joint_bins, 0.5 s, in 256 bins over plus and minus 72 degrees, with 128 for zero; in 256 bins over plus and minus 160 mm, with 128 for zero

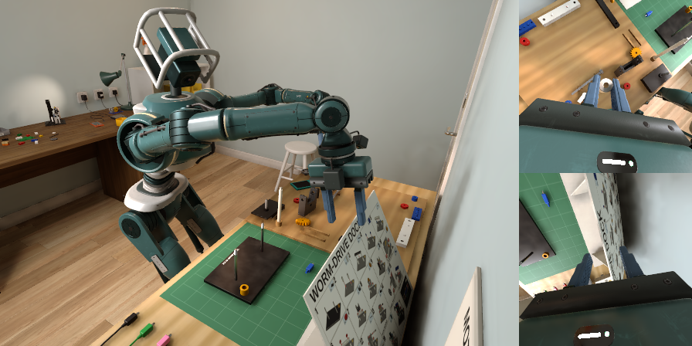R joints 118 33 -118 39 -71 86 -73, 638 -406 294, 26 -7 -96, 93 -25 27, 50. L joints 99 54 -91 92 -66 63 -30, 547 187 215, 26 -55 -79, -90 -43 0, 20. Torso joints 335. Base. Camera 619 -970 637, -25 87 -42, 96 29 3

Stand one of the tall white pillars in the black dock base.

128 128 128 128 128 128 128 116 137 106 124 140 116 118 166 1 128 128 128 128
